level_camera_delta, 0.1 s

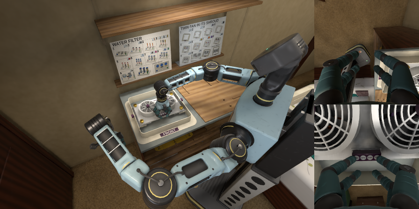R -4 750 633, 3 100 -4, 93 -1 36, 42, tips 18 -30 130, 19 28 128, -19 20 130, -19 -21 130. L -210 648 337, 16 99 6, -33 -1 94, 32, tips 19 24 131, 19 -24 131, -19 -24 131, -19 24 131. Base. Camera 828, -4 72 70, 100 6 0

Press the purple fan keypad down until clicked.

R500518502496500499485t500504501i500497502m500502500r500498501 L498501502500500500501t500500500i500500500m500500499r500500500 B500500500
